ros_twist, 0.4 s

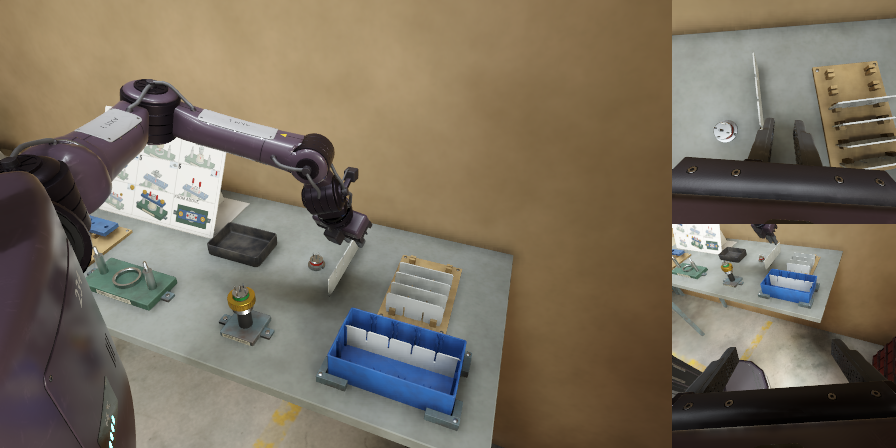R 363 -299 317, 26 78 -57, 95 -32 0, 110. L 571 419 127, 45 31 -84, 57 -82 0, 22. Base. Camera 243 -303 735, 30 76 -58, 93 -37 0

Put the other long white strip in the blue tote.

right_twist: {linear: {x: 0.000, y: 0.001, z: 0.000}, angular: {x: 0.00, y: 0.00, z: 0.00}}
right_gripper: {position: 0.110}
left_twist: {linear: {x: 0.001, y: 0.119, z: -0.018}, angular: {x: 0.01, y: 0.00, z: 0.43}}
left_gripper: {position: 0.022}
cmd_vel: {linear: {x: 0.000, y: 0.000}, angular: {z: 0.000}}
